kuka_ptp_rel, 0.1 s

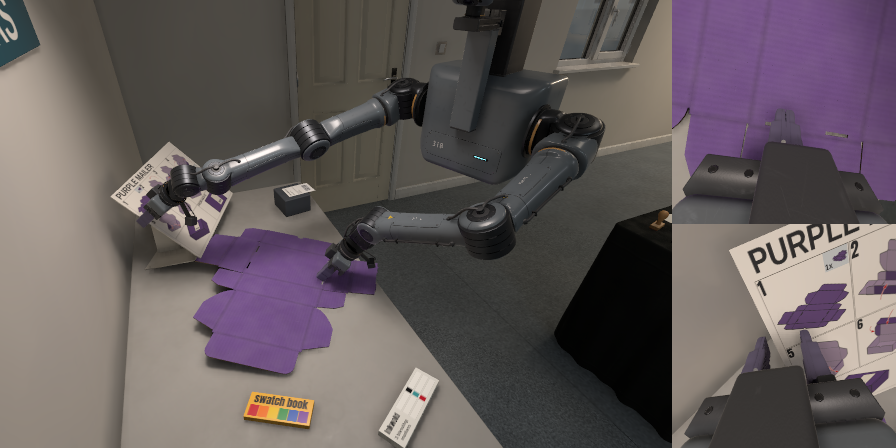R joints 70 18 -28 15 14 -54 46, 788 -559 195, 40 -63 -66, -84 -54 1, 42. L joints 71 2 -109 86 -34 -33 106, 450 -180 19, 36 -46 -81, -79 -61 -1, 0. Torso joints 409. Base. Camera 1001 453 760, -58 -60 -55, -73 68 2

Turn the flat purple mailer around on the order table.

R: PTP_REL {A1 0.08, A2 -0.12, A3 -0.02, A4 -0.34, A5 0.51, A6 0.35, A7 -0.22}
R: GRIP(41.7)
L: PTP_REL {A1 0.00, A2 0.02, A3 0.01, A4 0.05, A5 -0.02, A6 -0.02, A7 0.02}
L: GRIP(5.0)
